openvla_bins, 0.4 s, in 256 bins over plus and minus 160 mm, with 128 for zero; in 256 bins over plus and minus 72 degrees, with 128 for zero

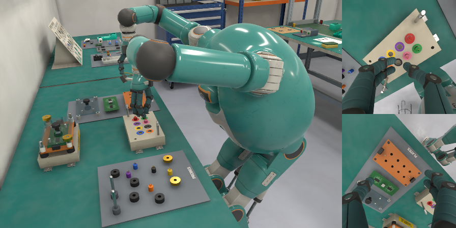R -167 -180 1235, 4 88 47, 87 20 -46, 110, tips 0 -64 146, 12 63 147, -12 63 147. L -99 -8 1008, 1 91 41, 45 -37 81, 15, tips 0 18 146, 12 -14 147, -12 -15 147. Base. Camera 1347, -5 -88 -46

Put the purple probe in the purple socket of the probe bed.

128 128 128 128 128 128 222 128 128 128 128 128 128 128 128 128 120 159 61 129 145 136 30 128 128 128 128 128 128 128 128 128 128 128 128
